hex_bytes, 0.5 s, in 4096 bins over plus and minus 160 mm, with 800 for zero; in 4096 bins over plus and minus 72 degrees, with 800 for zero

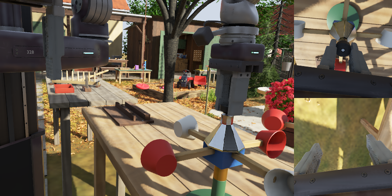R -156 28 247, 0 100 0, 77 0 63, 94. L 169 102 437, 0 100 0, -33 0 94, 29. Base. Camera 349, 1 21 98, 100 -5 0

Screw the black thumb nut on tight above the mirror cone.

80080080080080080000080B7FC8017FF7FCE43C9F800800800
